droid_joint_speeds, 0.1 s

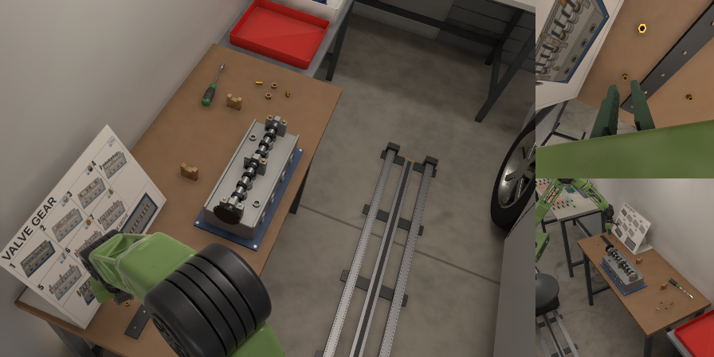R joints -13 34 109 0 37 17, 784 163 42, 0 0 -100, -8 -100 0, 20. Torso joints 548. Base. Camera 287 197 1205, 45 -38 -81, -53 -84 11

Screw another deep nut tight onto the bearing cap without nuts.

[0.00, 0.05, 0.03, 0.00, -0.08, 0.00, 0.81, 0.000, 0.000, 0.000, 0.00]
